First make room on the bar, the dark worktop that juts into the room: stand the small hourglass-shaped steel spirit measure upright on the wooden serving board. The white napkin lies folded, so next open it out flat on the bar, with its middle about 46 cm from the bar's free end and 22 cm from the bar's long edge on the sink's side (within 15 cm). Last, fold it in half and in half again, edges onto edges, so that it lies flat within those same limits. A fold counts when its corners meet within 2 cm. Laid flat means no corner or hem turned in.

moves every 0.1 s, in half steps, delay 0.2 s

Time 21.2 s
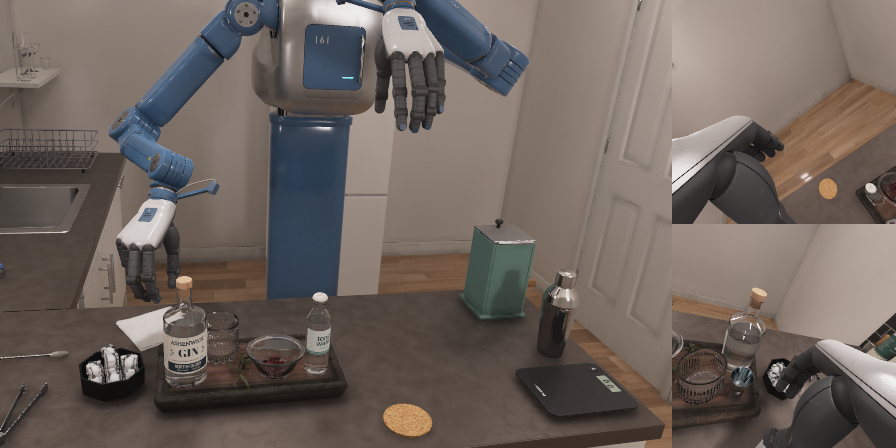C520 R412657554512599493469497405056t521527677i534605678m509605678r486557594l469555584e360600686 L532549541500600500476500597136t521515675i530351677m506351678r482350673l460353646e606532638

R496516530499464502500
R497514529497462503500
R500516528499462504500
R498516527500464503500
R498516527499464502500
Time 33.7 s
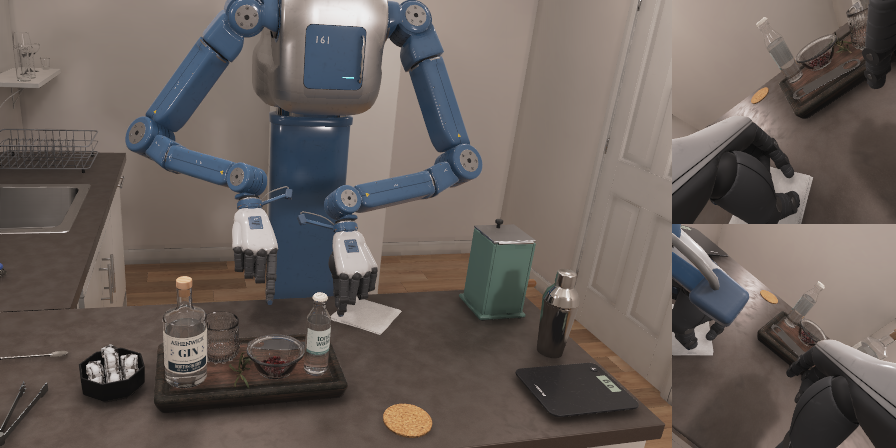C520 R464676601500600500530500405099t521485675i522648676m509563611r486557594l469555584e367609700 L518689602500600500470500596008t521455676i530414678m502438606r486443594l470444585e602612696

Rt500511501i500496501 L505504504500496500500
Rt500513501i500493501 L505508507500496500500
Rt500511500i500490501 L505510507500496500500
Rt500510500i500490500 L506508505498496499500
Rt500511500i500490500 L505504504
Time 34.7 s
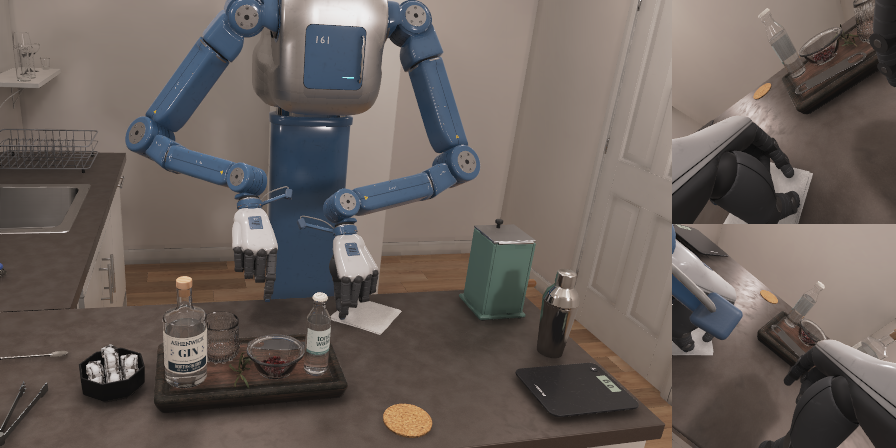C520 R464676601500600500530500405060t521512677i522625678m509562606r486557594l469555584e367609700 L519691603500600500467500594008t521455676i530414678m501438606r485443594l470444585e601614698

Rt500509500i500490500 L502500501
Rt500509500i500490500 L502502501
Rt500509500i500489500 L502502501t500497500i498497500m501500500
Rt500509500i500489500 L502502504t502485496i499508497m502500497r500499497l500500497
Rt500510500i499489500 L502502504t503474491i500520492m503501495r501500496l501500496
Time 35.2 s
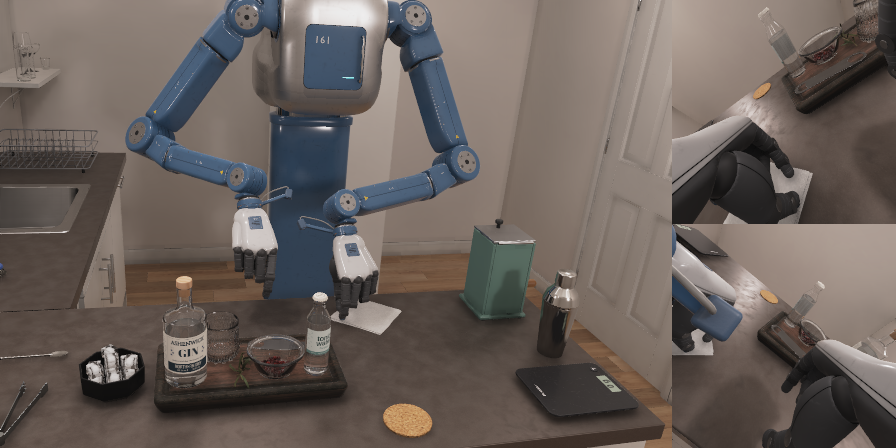C520 R464676601500600500530500405038t521526677i522609678m509562606r486557594l469555584e367609700 L519692603500600500467500594008t521455676i530414678m501438606r485443594l470444585e600614698

Rt500511500i500489500 Lt503470488i501526489m503501495r501500496
Rt500507500 L502500501t502481492i500517493m503500495r500500496l501499496
Rt500503499i500495499m500500499r500500499 Lt501486494i497513494m502500495r500500496l501499496
Rm500500501r500501500 Lt502485493i495513494m502500496r500499496
Rt500503500i500497500m500500501r500501500 Lt499517505i491483504m501499508r500500506l500501506
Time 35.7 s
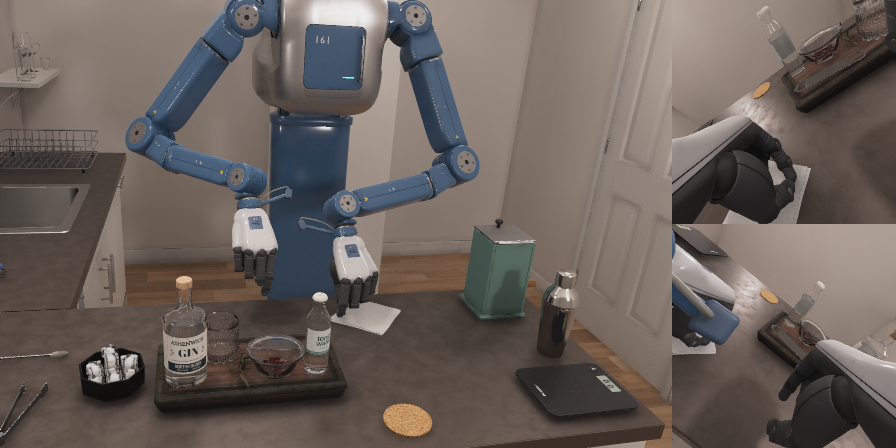C520 R464676601500600500530500405015t522541677i522592678m509562605r486557594l469555584e367609700 L519693603500600500467500594000t523438671i533426673m506439600r486443589l470444580e600614698

Rt500502500i500498500m500499500 Li493487504m501499509
Rt500506499i500494499m500500496r500500497l501500498 Lt500516505i495489504r500500503l500501503
Rt500501500i500499500m500500499r500499500l501500500 L502502504t499510503r500500502l500500502
Rt500501500i500499500 L502504504t500508502i498498502r500500501
Rt500504499i500497499m500500499r500500499l500500499 Lt500508502i497497502m501500500
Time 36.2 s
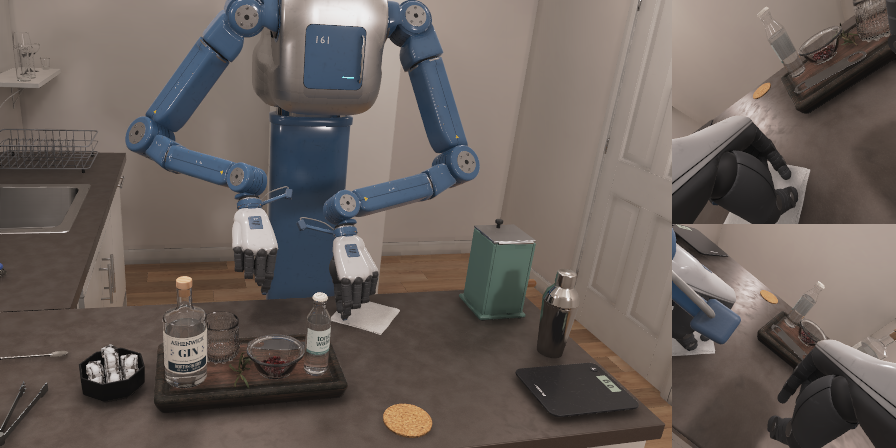C520 R464676601500600500530500405009t522544676i522588678m509561605r486558593l470556584e367609700 L519692603500600500467500594002t522450675i524413677m508438605r486443593l470445584e600614698

Rt500499500i500501500m500500501r500500501l500500501 L502504504t500509502i497496501
Rt500502500i500497500m499500500r500500499l500500499 Lt499509502i497495501l501500500
Rt499498501i499503501m500500502r500500501l500500501 Lt500509502i498494501
Rt500502500i500499500m500500501 Lt500510502
Rt500498500i500502500 Lt500508502
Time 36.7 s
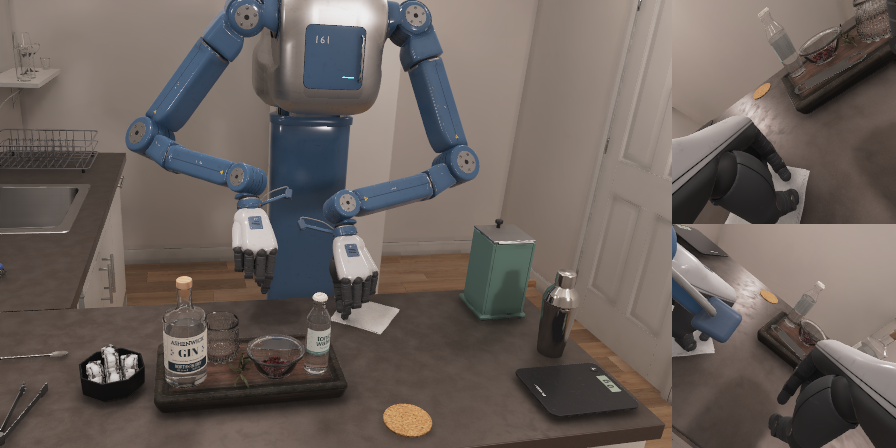C520 R464676601500600500530500405006t522546676i522586678m509562604r486557593l470555584e367609700 L519692603500600500467500594004t521452676i522415678m509438605r486443594l470445585e600614698

Rt500499500i500501500 Lt500512502i497491501
L503502505t500513501i497490500
Lt500513501i497489500
L502502504t499510501
hold
Lt501491498i501507498m500500499r500500499l500500499
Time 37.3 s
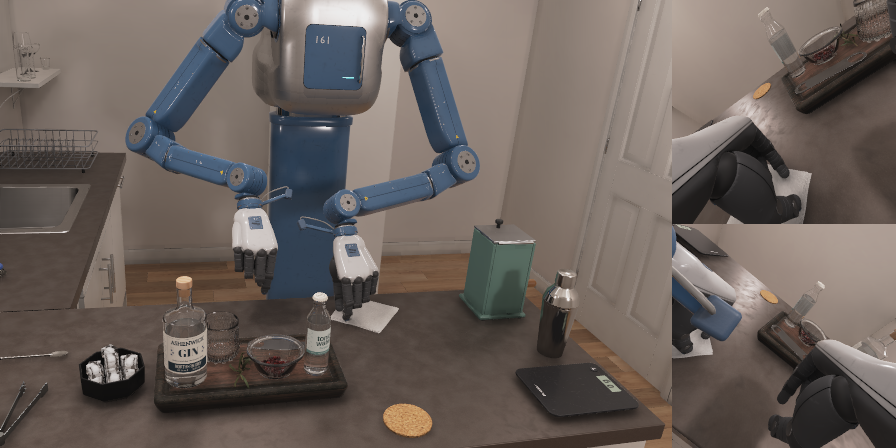C520 R464676601500600500530500405008t521545676i522587678m509562605r486557593l469555584e367609700 L519692603500600500467500594017t521461677i521408678m509438605r486443594l470445585e600614698

Lt502476494i503520495m500501495r500500496l500500496
Lt504464488i506532489l501500496
Lt503469489i505528490m500500495r500500496l501499496
Lt502482494i503516494m500500495r500500496l501499496
Lt501488496i501510496r500500496
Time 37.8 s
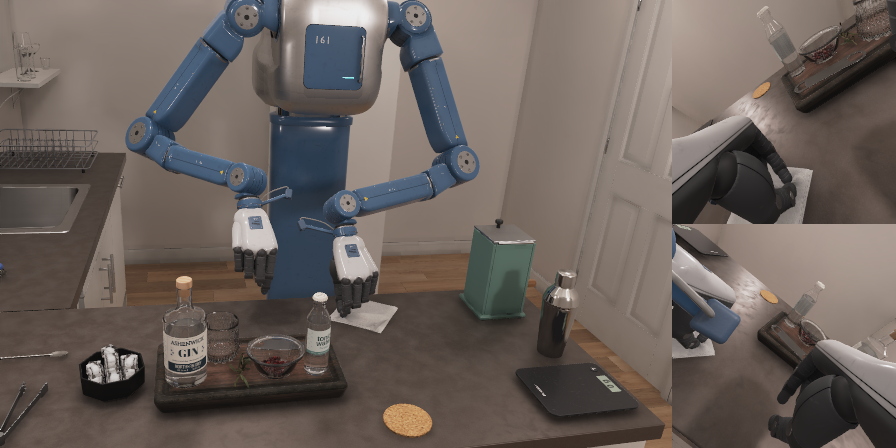C520 R464676601500600500530500405008t521545676i522587678m509562605r486557593l469555584e367609700 L519692603500600500467500594000t523443672i524423674m509439601r486443590l470445581e600614698

Lt500493498i500506498m500500496r500499496l501499497
Lt499497499i499504499m500500496r500499496l500499497
Lt499500501i499501501m500500496r500499496l500499497
Lt499502501i499498501m500500496r499499496l500499497
Lt500502501m500499496l500499497
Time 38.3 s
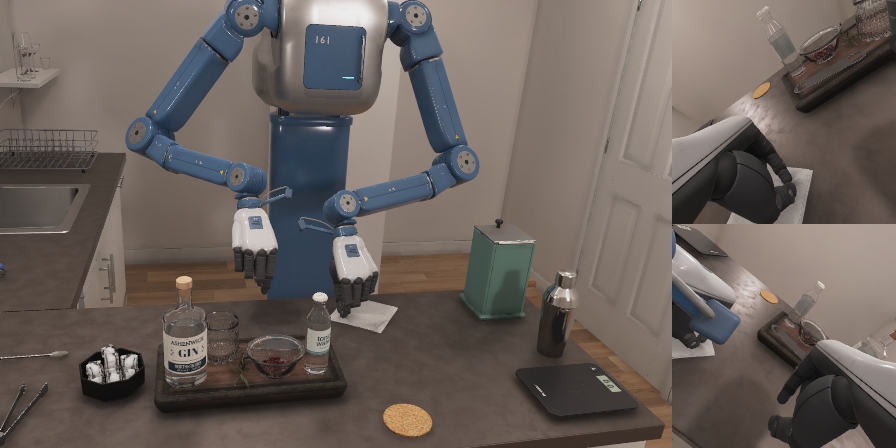C520 R464676601500600500530500405008t521545676i522587678m509562605r486557593l469555584e367609700 L519692603500600500467500594000t522443673i523422675m509438594r486442584l470443576e600614698

Lt500502501i500497501m500498498r499498498l500499499
Lt500503502i500497502m500499501r500498501l500500501
Lt499503501i499497501m500500504r500499503l501501503
Li499498501m500501505r500500504l501501504
Lt500502501m500501506r500501505l501501504
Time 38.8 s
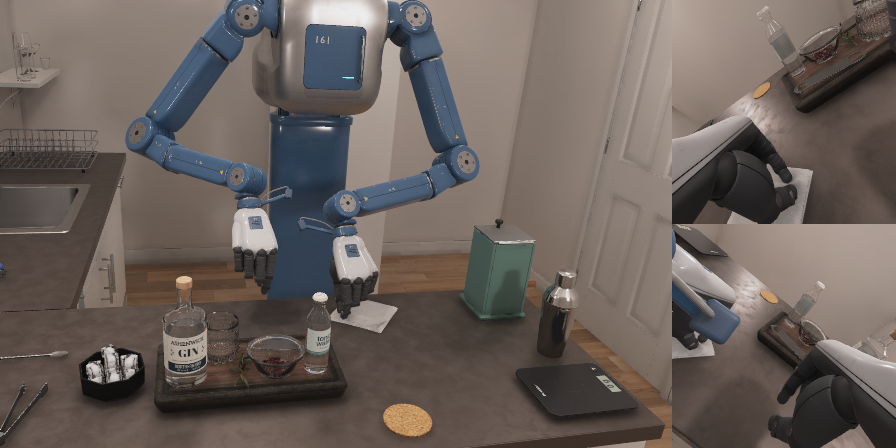C520 R464676601500600500530500405008t521545676i522587678m509562605r486557593l469555584e367609700 L519692603500600500467500594000t522446675i523419677m509437591r486440582l469442574e600614698

Lm499501505r500501504l501501504
Lt500502501m499500505r500501504l501501503
Lt500501500r500501503l500501503
Lt500497499i500503499m500500501r500500501l500500501
L503502503i501504499m500500497r500499497l500499497
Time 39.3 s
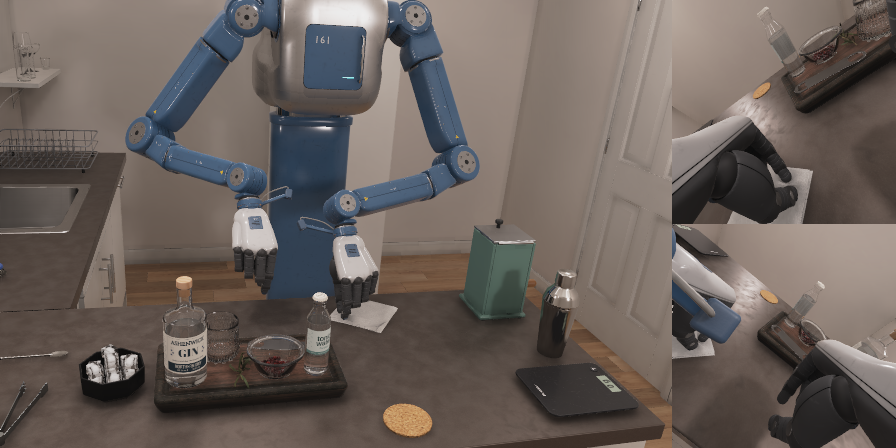C520 R464676601500600500530500405008t521545676i522587678m509562605r486557593l469555584e367609700 L519692603500600500467500594000t521447676i523418678m509438600r486442589l470444580e600614698

Lt500497499m500500496
Lm500500496r500499496l501499497
L500500503i500501500m500500496r500499496l501499497
L500502503m500500496l500499497
Lt500499500m500499496r499499497
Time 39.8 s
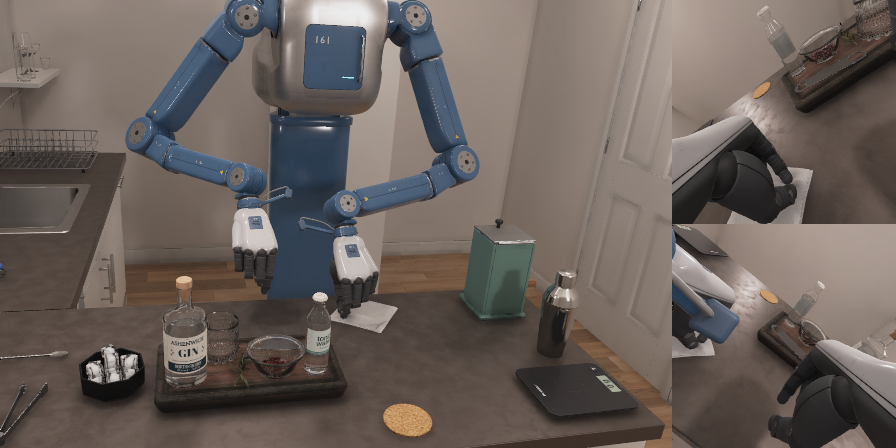C520 R464676601500600500530500405008t521545676i522587678m509562605r486557593l469555584e367609700 L519693603500600500467500594000t522444675i524422677m509438596r486441585l470443577e600614698

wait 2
Li500501500l501500499
L502500501
hold
Lt501498500
L502502504
hold
Li500502500
Li500502499
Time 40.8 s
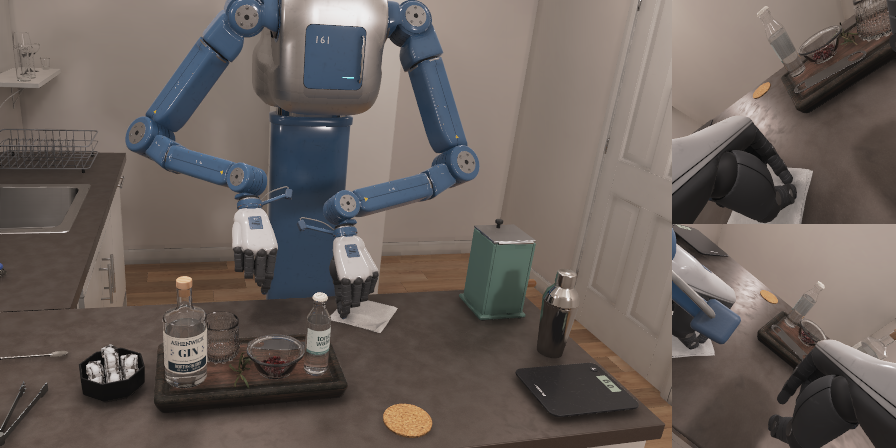C520 R464676601500600500530500405008t521545676i522587678m509562605r486557593l469555584e367609700 L519692603500600500467500594000t521443675i523422677m509437592r485440582l469442574e600614698

Lt500498499
Li500502499
L502496501t500497500
L506484505500498503500
L512468507498498506500
L522458511497496510500
L531454515496496515500i501503499
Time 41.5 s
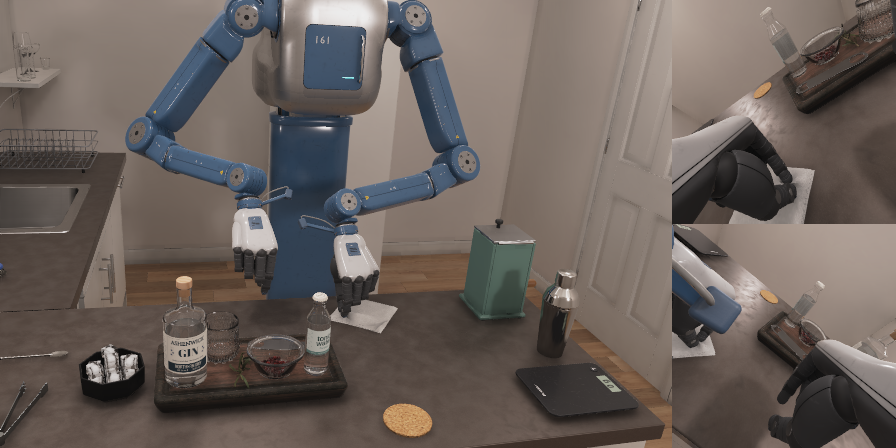C520 R464676601500600500530500405008t521545676i522587678m509562605r486557593l469555584e367609700 L520691603499600500466500594000t521443676i523422677m509437592r485440582l469442574e601614698

L543454520492496519500e565482538
L553458523491496524500e579476549
L561470527491496526500e583474563
L565482528489498530500e581470575
L565494528489498530500e577468579
